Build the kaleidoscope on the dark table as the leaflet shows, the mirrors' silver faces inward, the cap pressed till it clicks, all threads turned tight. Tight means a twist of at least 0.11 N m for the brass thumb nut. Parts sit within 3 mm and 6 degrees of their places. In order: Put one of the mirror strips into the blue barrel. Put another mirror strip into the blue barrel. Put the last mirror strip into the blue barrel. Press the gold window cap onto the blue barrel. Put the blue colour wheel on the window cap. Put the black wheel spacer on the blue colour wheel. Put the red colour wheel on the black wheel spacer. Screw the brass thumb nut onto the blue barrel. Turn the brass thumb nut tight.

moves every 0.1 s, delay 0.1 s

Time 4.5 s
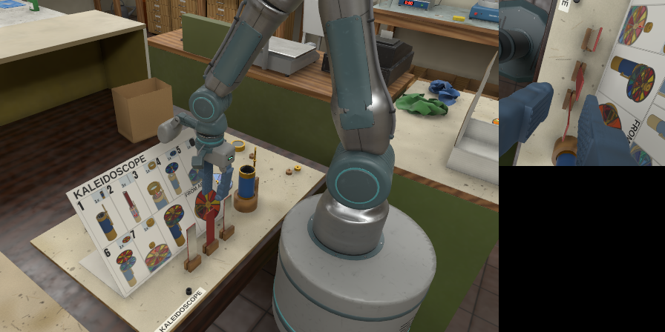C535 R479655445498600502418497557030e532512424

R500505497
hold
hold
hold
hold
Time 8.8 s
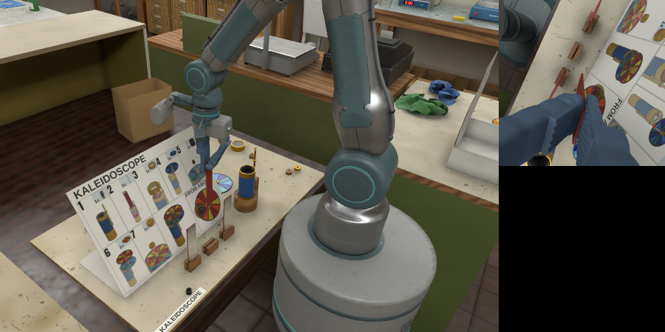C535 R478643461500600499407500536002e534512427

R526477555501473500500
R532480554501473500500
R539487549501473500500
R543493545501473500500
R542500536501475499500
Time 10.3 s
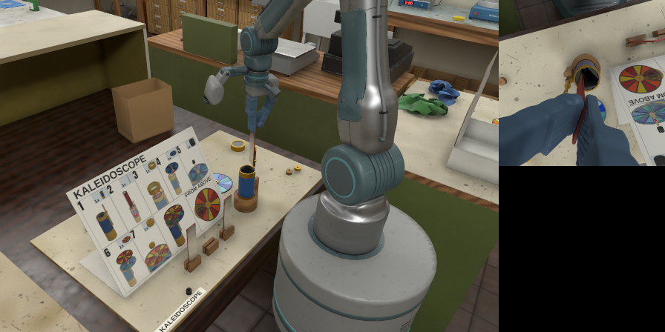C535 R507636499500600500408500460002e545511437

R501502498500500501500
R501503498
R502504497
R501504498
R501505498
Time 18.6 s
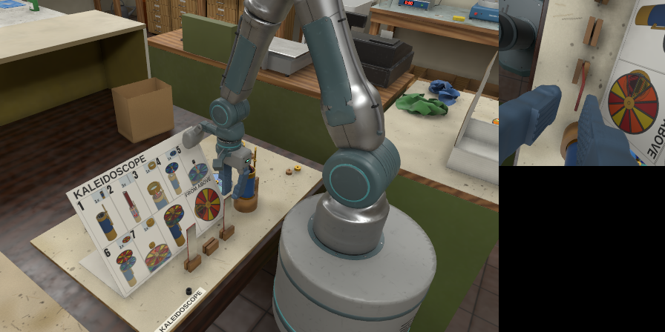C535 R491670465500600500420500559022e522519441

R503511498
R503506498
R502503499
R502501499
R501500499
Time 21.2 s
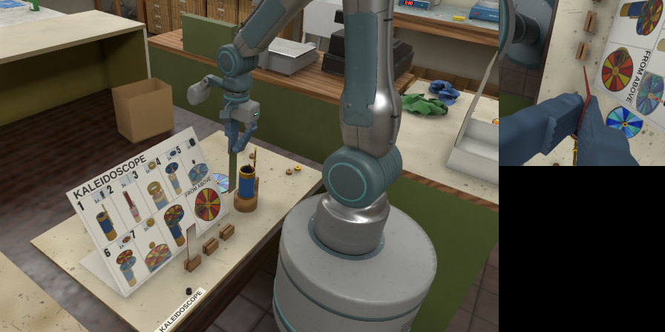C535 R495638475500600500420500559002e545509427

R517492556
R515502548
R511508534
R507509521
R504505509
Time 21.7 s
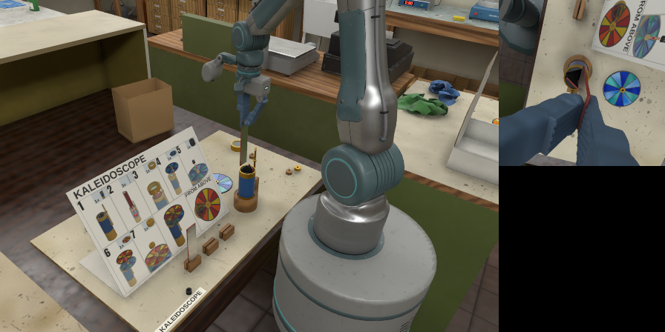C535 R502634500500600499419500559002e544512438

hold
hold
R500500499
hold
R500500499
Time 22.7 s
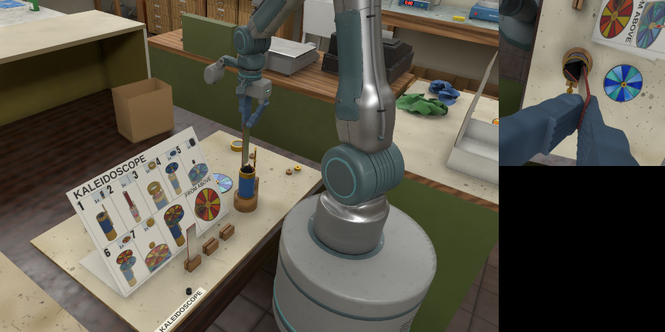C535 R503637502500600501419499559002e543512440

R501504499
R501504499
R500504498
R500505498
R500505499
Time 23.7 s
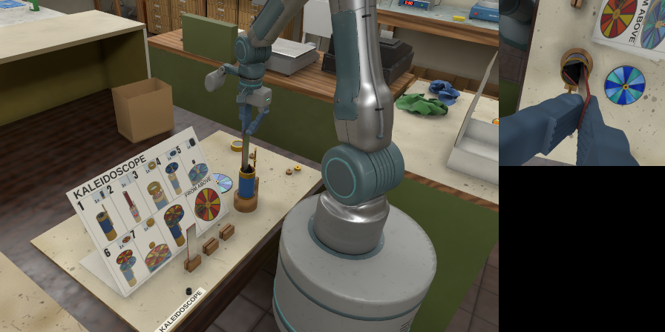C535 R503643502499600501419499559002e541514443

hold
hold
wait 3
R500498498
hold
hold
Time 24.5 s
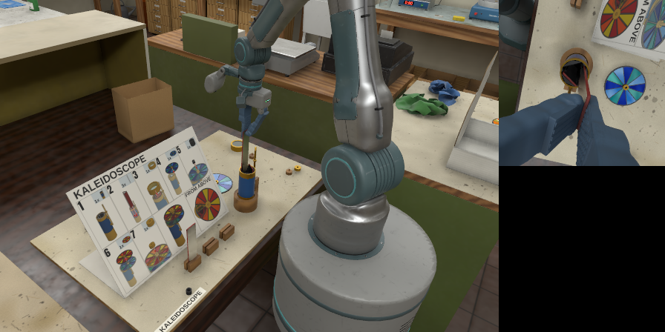C535 R503643502499600501419499559002e541514443

hold
R500504499
R500509499
R501518499
R501525499
R501531498
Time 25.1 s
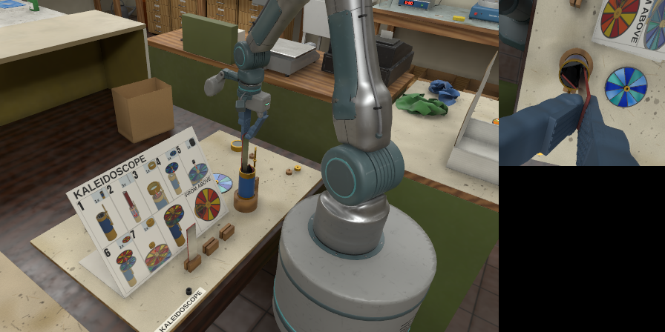C535 R503647502499600501419499559002e539515446

R500532499
R500531499
R501530499
R501525498
R501519498
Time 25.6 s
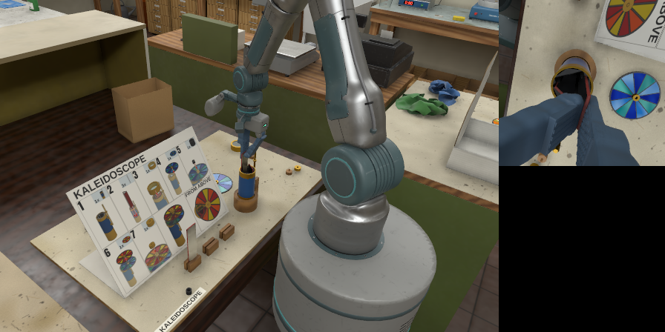C535 R503664502499600501419499559002e532521456

R500511499
R500505499500500500510
R500501499500500500506
hold
hold
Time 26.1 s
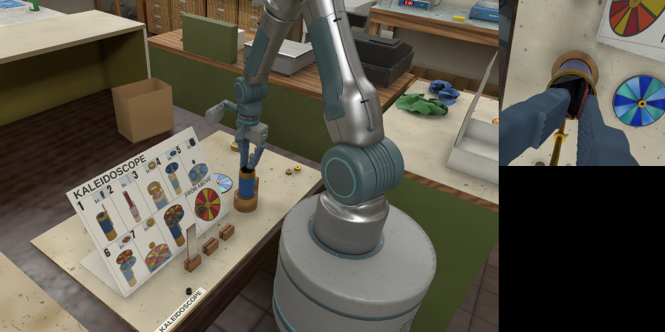C535 R503670502499600501419499559016e529524460

hold
R499499500
R498499501
hold
hold
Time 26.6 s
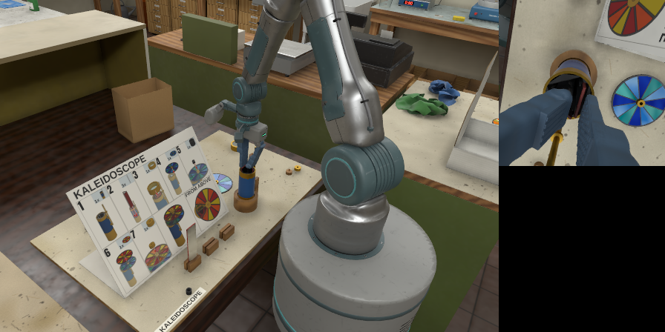C535 R502670502499600501419499559012e529525460

hold
hold
R501494499
R501488499
R501479499
R500471498
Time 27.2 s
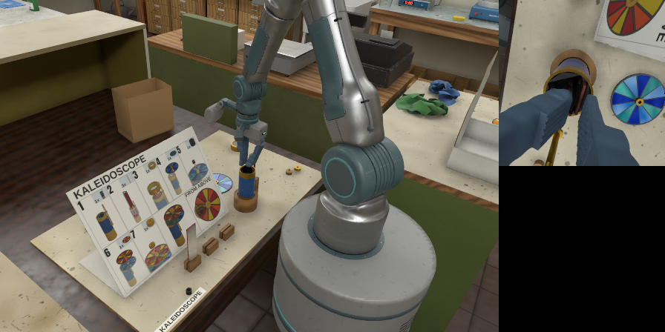C535 R502668502499600501419499559012e530524459

R497464495502500501500
R494462488503500502510
R488465477506500505500
R481471466508500508500
R475479454509500510500
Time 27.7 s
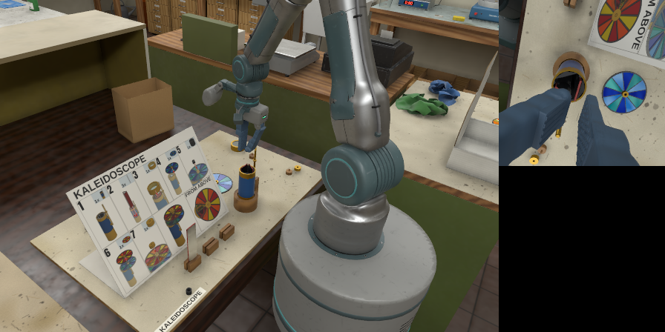C535 R500652498495600506419493558020e538515444

R470485446508500511500
R468492441504500510500
R468497439501500508500
R469502439497499504500
R470507438494499500500
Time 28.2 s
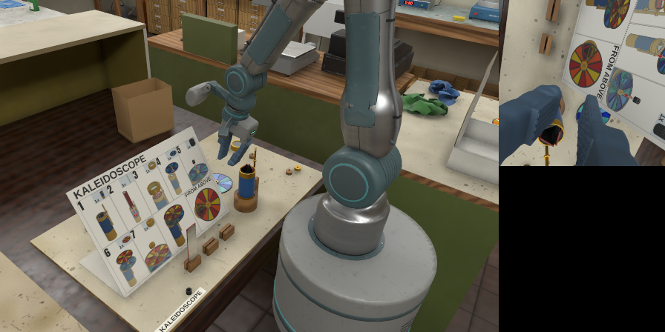C535 R485645471479596517422473557022e545509424

R471515439491500495500
R473521442490500491500
R479526450491500488500
R484527460492500488500
R490523473494500491500
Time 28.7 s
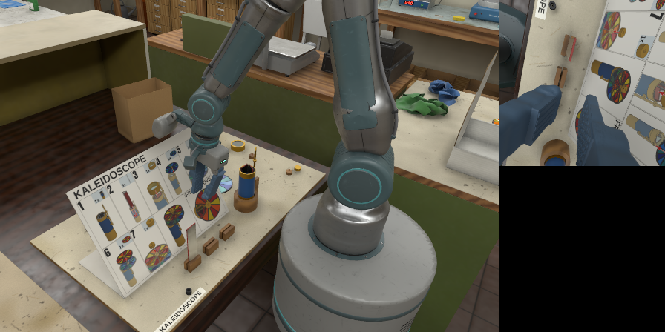C535 R472654442490599506420488559022e530512422

R495517484496500494500
R499509493
hold
hold
hold
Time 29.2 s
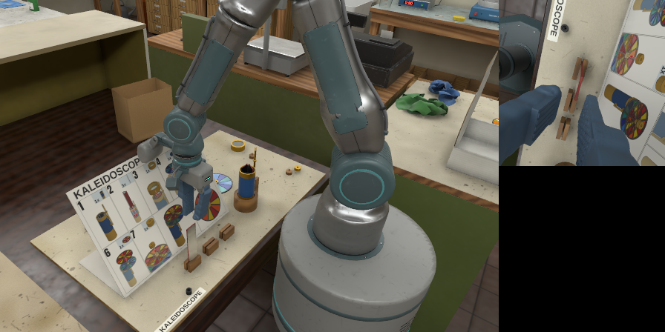C535 R468661434500600500420500560022e518517422

hold
hold
R502499501
hold
hold
hold
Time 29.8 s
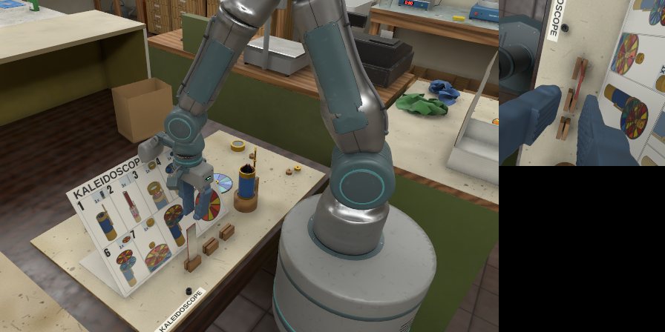C535 R469661434500600500420500560022e518517422

R501503500
R501509499
R501516499
R502521499
R502523499
R502521499
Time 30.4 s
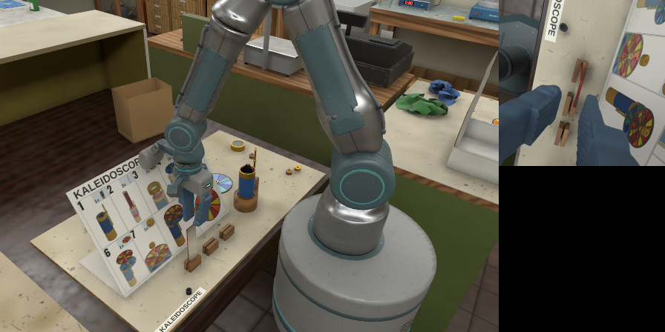C535 R468668434500600500420500560022e512520423

R503516499
R504511499
R503506498500500500500
R503503499
R502501499
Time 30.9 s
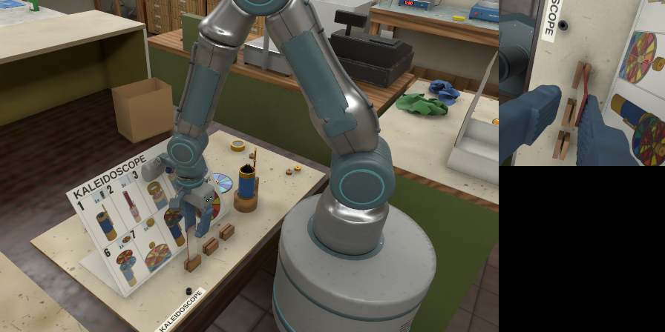C535 R469676433500600500420500560022e505524425

hold
hold
R501499500500500500478
hold
hold
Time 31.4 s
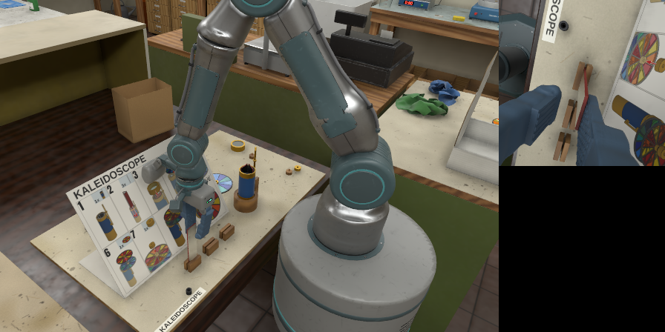C535 R469676433500600500420500560019e505524425

hold
R502498500
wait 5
R502498500
hold
hold
hold
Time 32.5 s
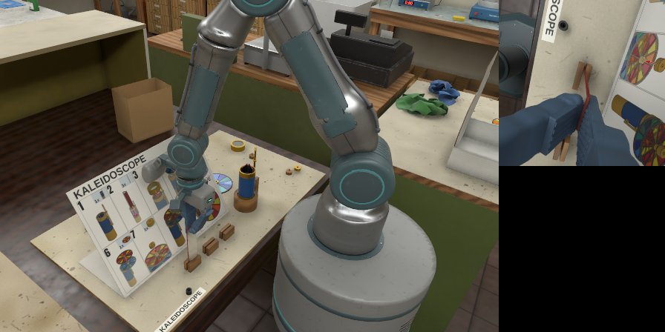C535 R469676433500600500420499559002e505524425

R502495500
R502490500
R502481500
R502472499
R502461500499499500500
R502454501500498500500
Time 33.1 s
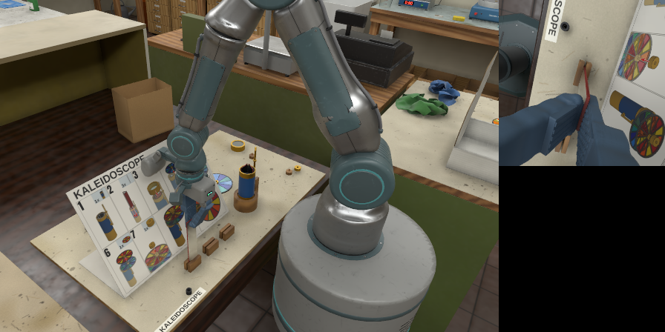C535 R469669433500600500420499560002e511520423

R504454507500493500500
R507458512500487500500
R511466520500479500500
R515474527500473500500
R519482532500468499500
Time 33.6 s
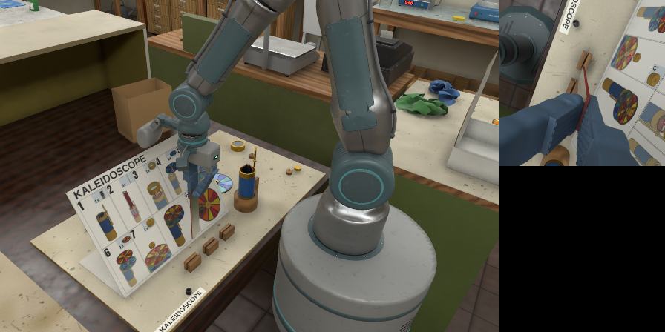C535 R472648438499600500410499544002e531512421

R520485535500466500500
R520487535501465500500
R521488535501465500500
R521490536501465500500
R521490537500464500500
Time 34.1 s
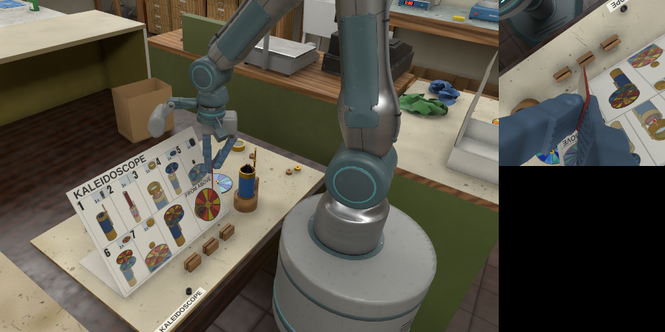C535 R481641455499600500401499486002e541510423

R521491536501464499500
R521491536501465499500
R521492536501465500500
R521493537500464500500
R521495537501464500500
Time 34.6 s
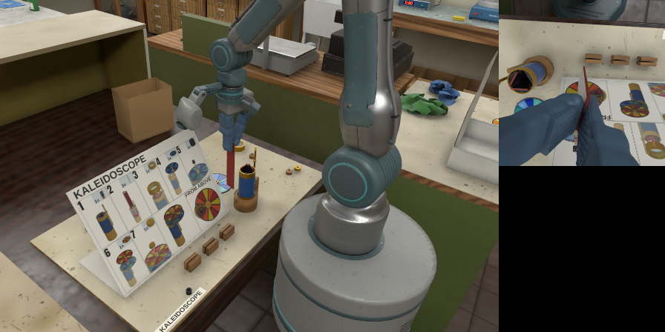C535 R492636474499600499429499430002e545509427

R520496536501466499500
R518498532501469499500
R515499527501473499500
R511500519501481500500
R507500511501488500500
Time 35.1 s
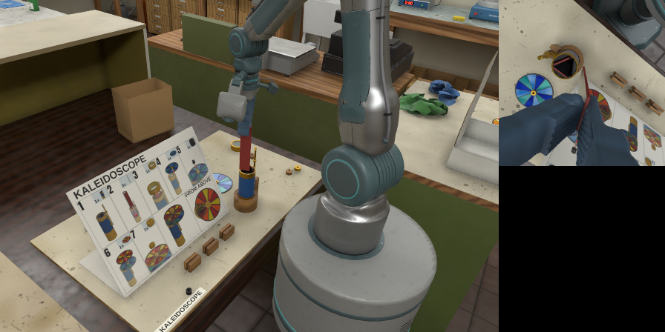C535 R501635492500600499479499402002e545510433

R504500505501494500500
hold
hold
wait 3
R499499498
hold
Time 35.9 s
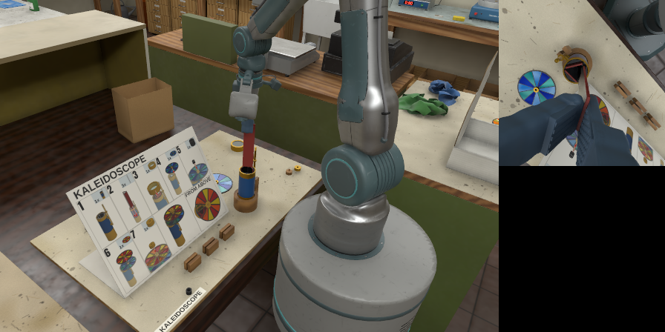C535 R503635495500600500490500401002e545511435

hold
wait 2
R500500499
R501501499
R501503499499500500500
R502504499
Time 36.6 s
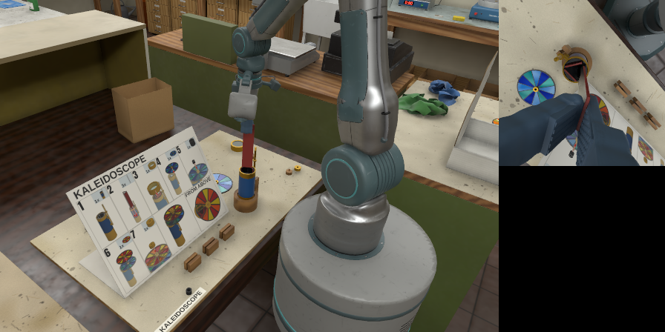C535 R502636495500600500490500401002e544511435

R501504500
R501504500
R501504499
R501505499
R501505499
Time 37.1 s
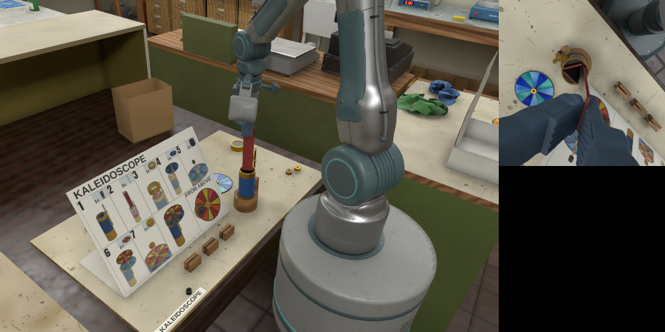C535 R503639495500600499490499401002e543512437

R501505499
R501504499
R500504499
R500504499
R500504498
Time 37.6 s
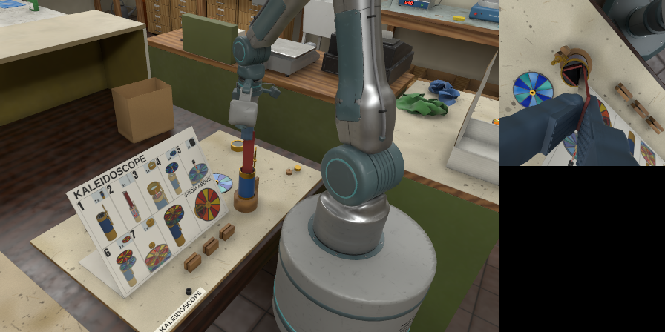C535 R503642495500600499490499401002e542512439

R501503498
R501502499
hold
hold
R500499499
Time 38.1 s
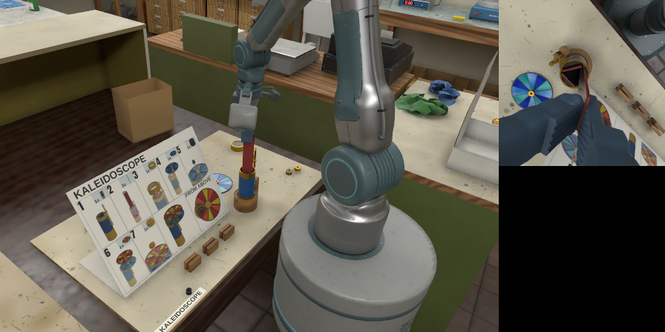C535 R503644495500600499490499401002e541513440

hold
R500500499
R501503499
R501509499
R501517499
R500525499
R501530499
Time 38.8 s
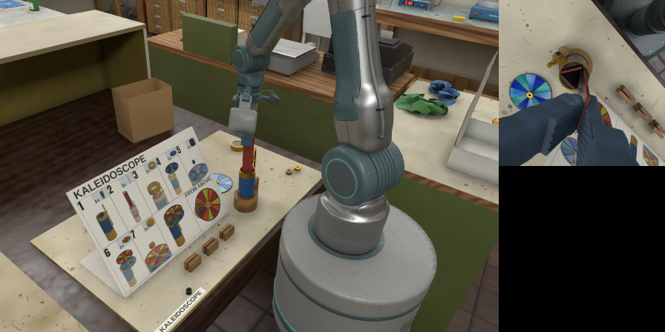C535 R503648495500600499490499401002e539514443

R501532498
R501531498
R501530499
R501525499
R501519499
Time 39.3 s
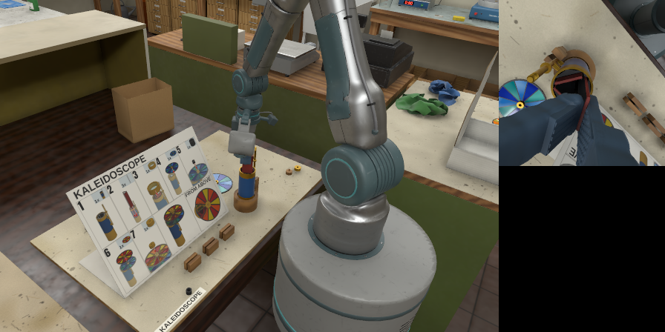C535 R503664495500600499490499401002e532520453

R500511499
R500505499500500500510
R500501499500500500506
hold
hold
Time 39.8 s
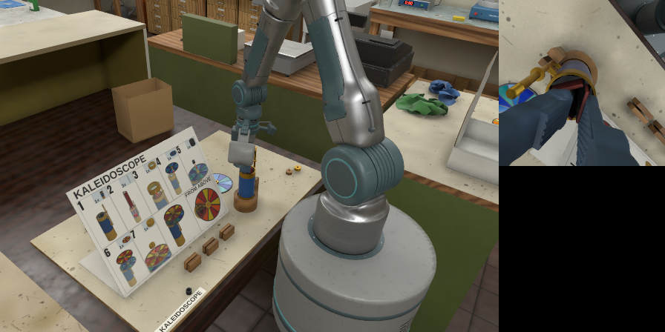C535 R503670495500600499490499401016e529523458

hold
R501499497
R500499496
hold
hold
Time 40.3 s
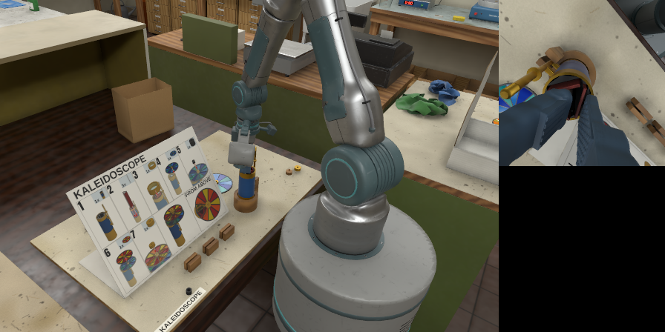C535 R503670494500600499490499401012e529523457

hold
R501499499
R501497499
R501493499
R500486499
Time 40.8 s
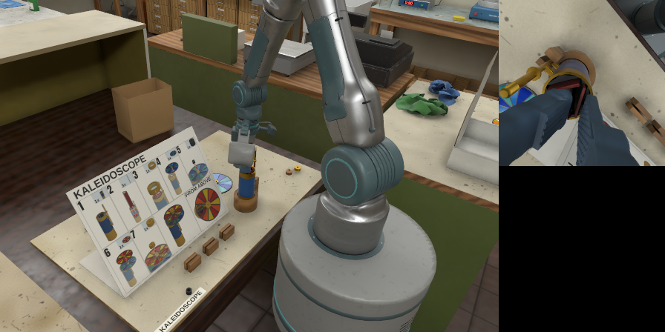C535 R503670494500600499490499401012e529523457

R500477499
R499468500501499501500
R496461504502497502500
R492459512505493503500
R486462524509488504500
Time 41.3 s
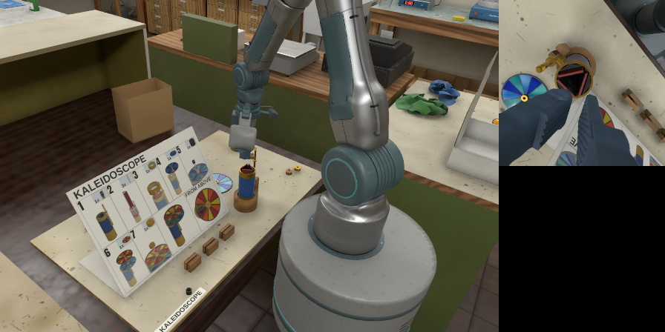C535 R502656496498600501493501400012e535517448

R482467537513484505540
R482475550517479505540
R484482560520477505540
R489490566520476503540
R494497568518476500534
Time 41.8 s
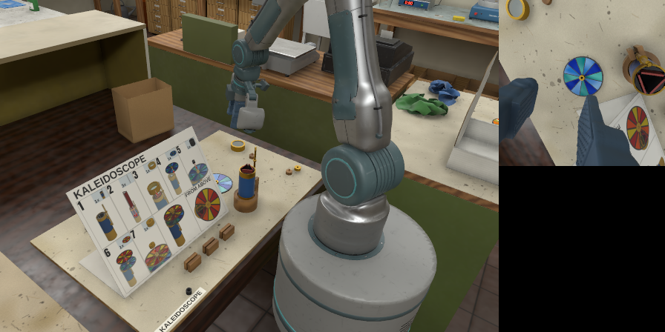C535 R493642519485596525525528407052e539515445

R499505568516477496500
R502512566514477493500
R505519564511478491500
R508525561508478489500
R510532557506478488500
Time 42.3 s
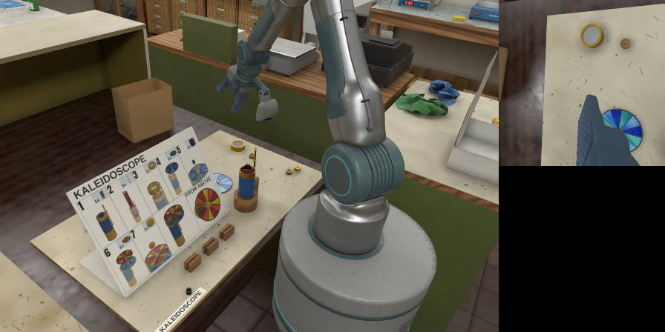C535 R492647554481590538562542434078e535524463

R512538552504478487500
R514544547501478485500
R515549541498478484500
R517555534495477483500
R517556527493478484500
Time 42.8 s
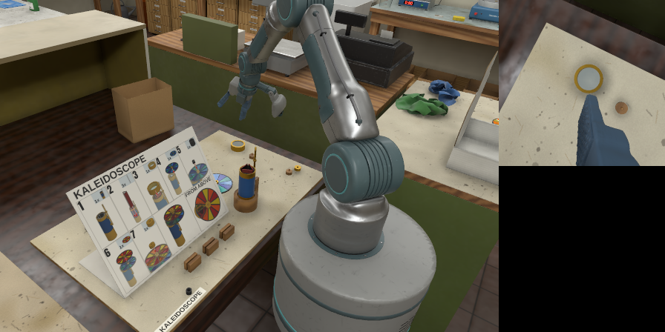C535 R499669579489594533591522466078e532545487

R515552520493480487500
R513543514494484490500
R509530507496489493500
R505518503499493496500
R502507500500497498500
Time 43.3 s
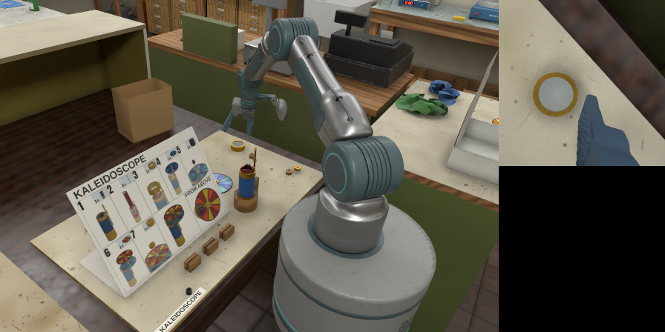C535 R505691588500598520600501493078e529571502

hold
hold
hold
R500504499500500500496
R500509499
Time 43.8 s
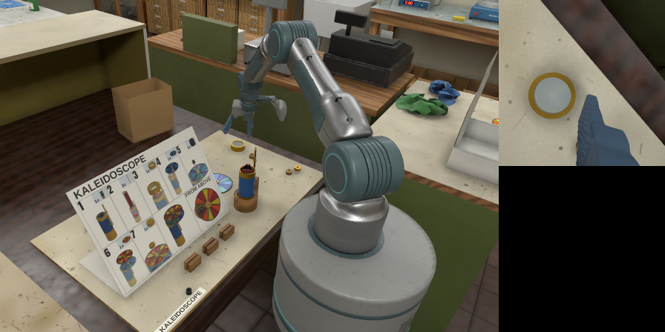C535 R505692588501598520600500495078e529573502

R500516499
R499519499
R499520499
R499518499
R499513499
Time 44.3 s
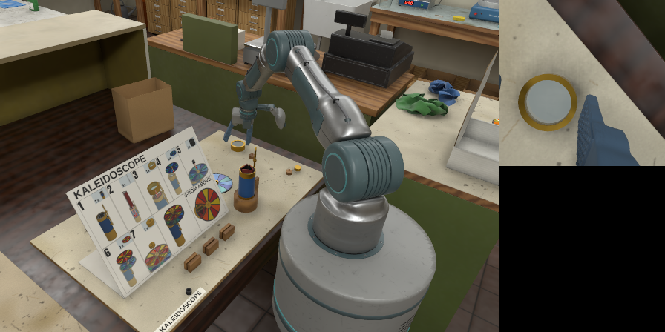C535 R505702589501598520600500495074e528579504

R498509498
R498504499
R498502499
R499500499
hold
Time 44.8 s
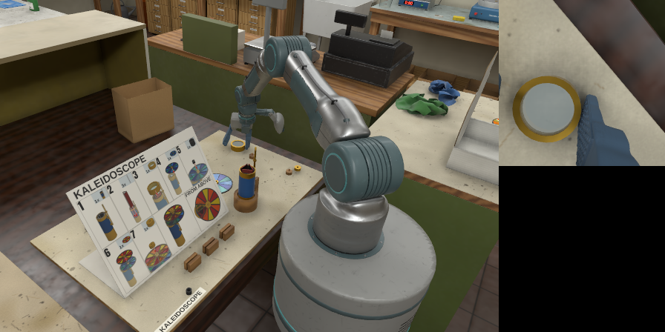C535 R504706589501598520600500495074e527583505

R500498498501500500471
hold
hold
hold
hold
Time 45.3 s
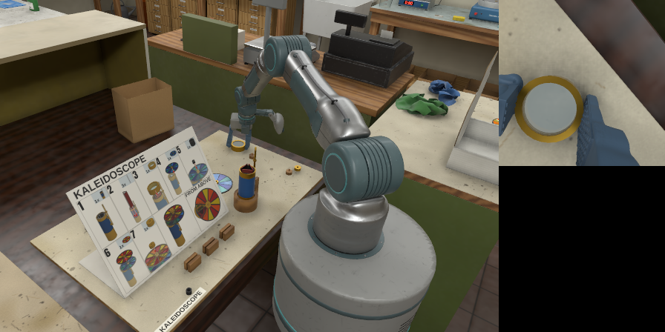C535 R504706589501598521600500495057e527583505

hold
R500495499
R500490498
R501480493501500501500
R501471487502500502500
R501459478504500504500
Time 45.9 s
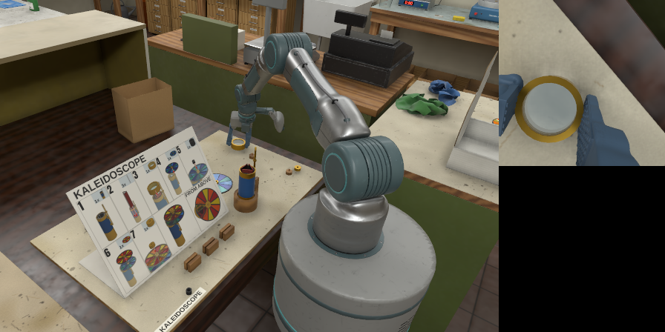C535 R504703588501598521600500495057e527579504

R501453469505499505500
R501450459505499506500
R502451453504499506500
R502453449503500505500
R502455447501500504500
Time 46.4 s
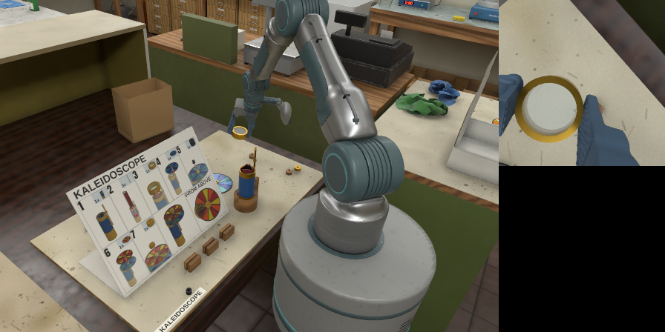C535 R505681571491595530599510496057e532550490

R502458444
R503460443498499501500
R503462441497500500500
R504465440496500499500
R504469437496500498500
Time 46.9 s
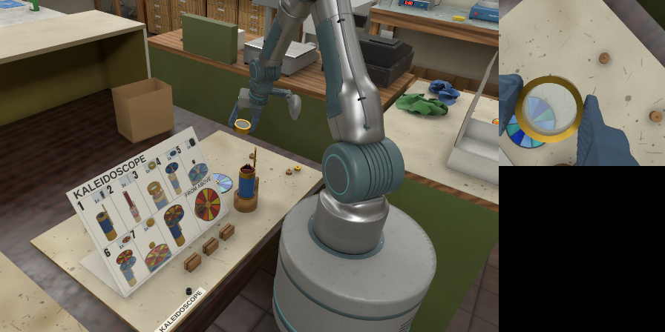C535 R506660543487594531599514497057e537526467

R504473436495500497500
R504482435494500495500
R504492436494501493500
R504505444495501493500
R505516455497501494500
